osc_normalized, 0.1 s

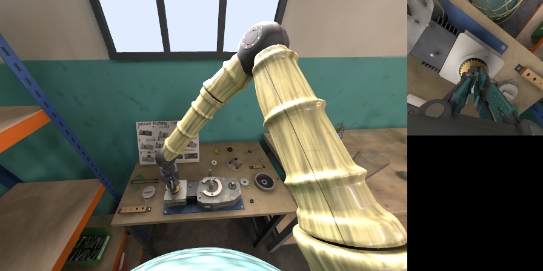R 555 129 927, 6 3 -100, -27 96 1, 7. Camera 137 -6 1576, 79 -6 -61, -7 -100 0

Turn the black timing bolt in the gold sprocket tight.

[-0.003, -0.027, 0.000, -0.001, 0.001, -0.341, 1.00]
